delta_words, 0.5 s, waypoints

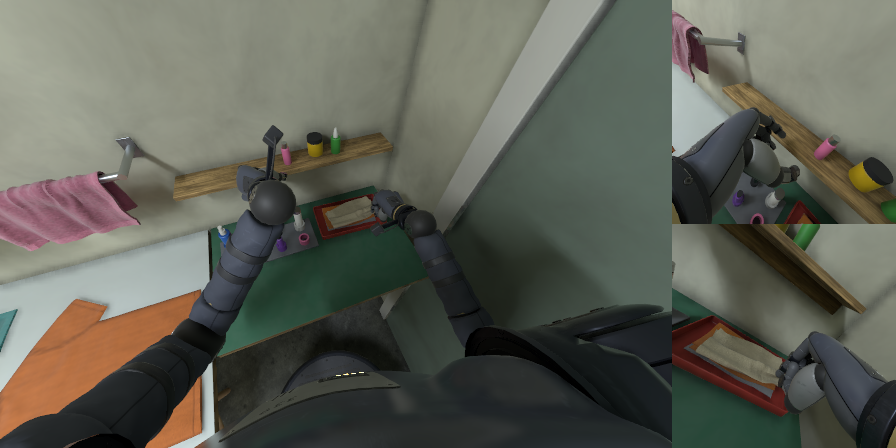R 126 575 479, -19 91 37, -27 -41 87, 0, tips 21 44 80, 18 48 124, 6 44 74, -10 40 66, -23 39 59. L -163 374 431, 20 58 79, 97 0 -24, 32, tips 15 -14 125, 15 -79 126, 7 -43 74, -10 -40 66, -21 -39 59. Base. Camera 652, 0 81 59, 100 0 0

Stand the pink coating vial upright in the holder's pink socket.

R right 0t500500501i500499500m500500501r500500501l500500500 L right 13 up 7 away 41 tipaway 0 open 1t500500500i500500500m500500500r500500500l500500500 B500500500
